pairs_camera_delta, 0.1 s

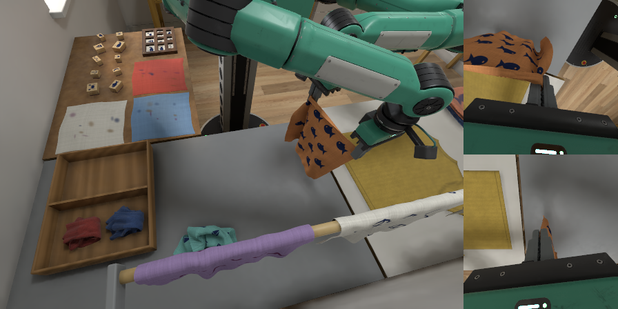R 326 -3 557, -4 53 85, -92 32 -24, 2. L 245 -166 655, 4 49 87, -42 -78 46, 2. Base. Camera 719, 3 -52 -85

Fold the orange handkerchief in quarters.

R: position x=+21 y=-5 z=+10 rotation rx=+0.1 ry=-1.4 rz=-2.0 grip=-2 | L: position x=+11 y=-6 z=+10 rotation rx=+0.7 ry=+2.4 rz=+0.3 grip=-2 | base forward=+0 left=+0 turn_left=+0.0
